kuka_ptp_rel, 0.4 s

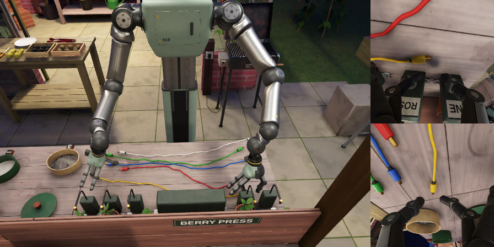R joints 9 18 1 84 -23 -96 30, 499 -415 70, -6 -34 -94, 98 -18 0, 30, tips 0 -25 145, 23 103 129, 0 23 147, -23 103 129. L joints 38 39 -53 69 -48 -37 0, 625 319 48, 34 2 -94, -5 100 0, 36, tips 0 28 145, 23 -102 129, 0 -26 147, -23 -102 129. Torso joints 913. Base. Camera 1210 1 1037, -73 2 -69, 3 100 -1

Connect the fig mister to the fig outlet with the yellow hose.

R: PTP_REL {A1 -0.05, A2 -0.01, A3 0.02, A4 0.08, A5 -0.01, A6 -0.02, A7 0.00}
R: GRIP(30.2)
L: PTP_REL {A1 0.36, A2 -2.52, A3 -1.92, A4 -6.01, A5 3.89, A6 2.99, A7 -5.31}
L: GRIP(36.2)
